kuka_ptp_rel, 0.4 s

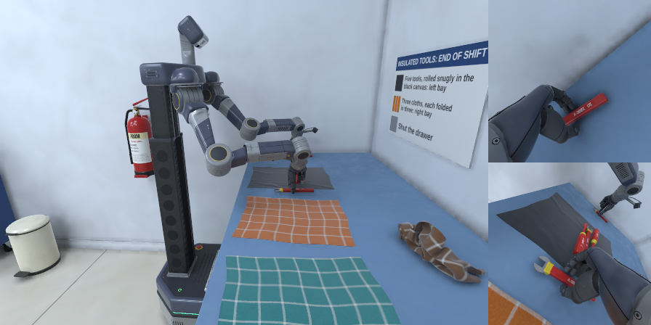R joints 46 51 -70 68 83 -82 -78, 498 -182 836, 0 0 -100, -1 100 0, 25, tips 15 27 125, 24 66 126, 6 67 125, -10 40 66, -21 39 59. L joints -26 56 72 60 -85 -68 65, 571 359 835, 0 0 -100, -6 -100 0, 29, tips 15 -24 124, 23 -69 125, 7 -69 125, -10 -40 66, -22 -39 60. Torso joints 602. Base. Camera 420 -1226 1282, -12 95 -30, 99 11 -4

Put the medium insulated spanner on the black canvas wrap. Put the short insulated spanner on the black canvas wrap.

R: GRIP(1.1)
R: SET_thumb({thumb_x 0.1, thumb_y 3.0, thumb_z -0.4})
R: SET_index({index_x 0.2, index_y -4.5, index_z 0.3})
R: SET_middle({middle_x 0.0, middle_y -5.9, middle_z 0.1})
L: GRIP(16.3)
L: SET_thumb({thumb_x 0.1, thumb_y -2.8, thumb_z 0.0})
L: SET_index({index_x 0.0, index_y 5.9, index_z 0.1})
L: SET_middle({middle_x 0.0, middle_y 6.0, middle_z 0.4})
